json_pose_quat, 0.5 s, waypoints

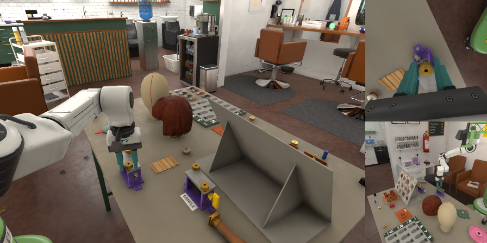R 662 259 93, 1 0 -100, -87 -50 0, 32. Base. Camera 975 -206 550, -24 84 -49, 96 28 1
{"arm": {"position": [0.662, 0.259, 0.093], "rotation": [0.000, 0.865, -0.502, 0.004], "gripper": 0.032}, "base": [0.000, 0.000, 0.000]}

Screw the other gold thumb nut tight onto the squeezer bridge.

{"arm": {"position": [0.662, 0.259, 0.094], "rotation": [0.002, 0.997, 0.072, 0.001]}}
